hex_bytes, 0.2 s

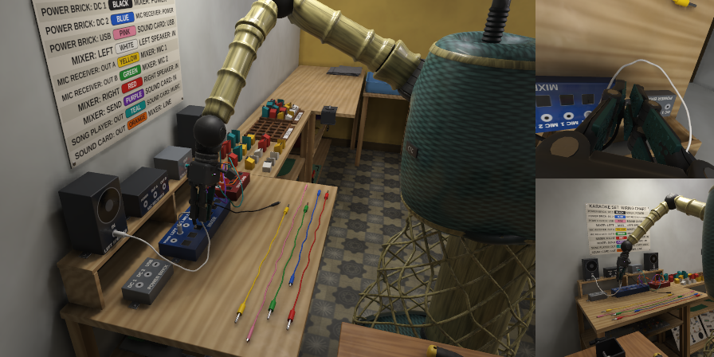R -178 602 935, -13 95 -28, -41 -30 -86, 10. Base. Camera 762, 1 46 89, 100 -2 0

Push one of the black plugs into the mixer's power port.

6EF80E81B9C25FE674FFF800800800
